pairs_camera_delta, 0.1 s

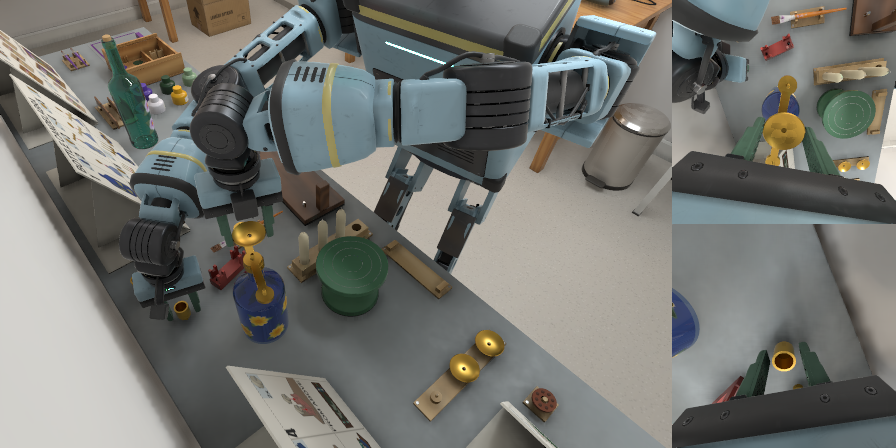R -299 166 856, -2 66 75, -92 28 -27, 42. L -137 13 691, -1 67 75, 94 -24 23, 53. Base. Camera 776, 2 -67 -74

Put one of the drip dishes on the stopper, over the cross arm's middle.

R: position x=+0 y=+0 z=+0 | L: position x=-5 y=+7 z=+11 rotation rx=-0.1 ry=-0.6 rz=-0.1 grip=-10 | base forward=+0 left=+0 turn_left=+0.0
